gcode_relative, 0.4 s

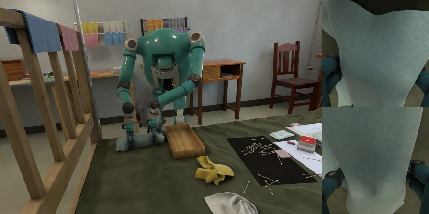R 508 -203 25, 2 -5 -100, 94 35 0, 81, tips 0 -53 145, 12 45 147, -12 46 147. L 449 -76 27, 6 -17 -98, 94 35 -1, 83, tips 0 53 146, 12 -47 147, -12 -47 147. Base. Camera 1486 151 597, -94 -14 -32, -12 99 -6

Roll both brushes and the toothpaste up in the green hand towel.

T1 G91 G1 X0.0 Y0.0 Z0.0 A0.0 B0.0 C0.0 S73.1
T1 M100 (thumb) 0.0 1.7 0.0
T1 M100 (index) 0.0 -3.2 0.0
T1 M100 (middle) 0.0 -1.8 -0.1
T2 G91 G1 X0.0 Y0.0 Z0.0 A0.0 B0.0 C0.0 S68.7
T2 M100 (thumb) 0.0 -4.5 0.0
T2 M100 (index) 0.0 7.8 -0.6
T2 M100 (middle) 0.0 8.1 -0.6
